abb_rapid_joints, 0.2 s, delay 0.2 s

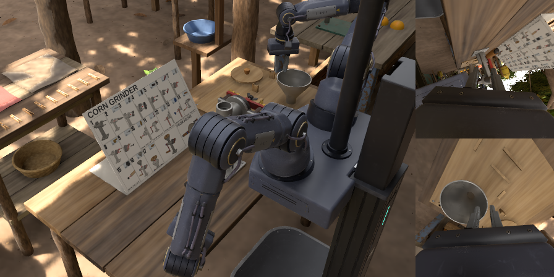R joints 75 55 84 120 104 -82 -93, 361 -314 971, 0 0 -100, 71 71 0, 22. L joints 95 42 7 99 26 82 -15, 165 428 928, 48 -78 -39, 85 31 43, 28. Torso joints 597. Base. Camera -359 1013 1856, 49 -59 -64, -78 -63 -1
T_ROB_R: MoveAbsJ [75.4,54.8,84.3,120.2,103.5,-81.8,-93.3], vmax, fine, tool0;
T_ROB_R: g_MoveTo 22.3;
T_ROB_L: MoveAbsJ [95.5,41.7,6.7,99.0,25.7,82.5,-14.6], vmax, fine, tool0;
T_ROB_L: g_MoveTo 28.0;
Set_torso [596.9];
Set_base [0.0,0.0,0.0];

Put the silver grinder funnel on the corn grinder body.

T_ROB_R: MoveAbsJ [74.2,57.6,79.7,120.5,99.0,-79.0,-92.1], vmax, fine, tool0;
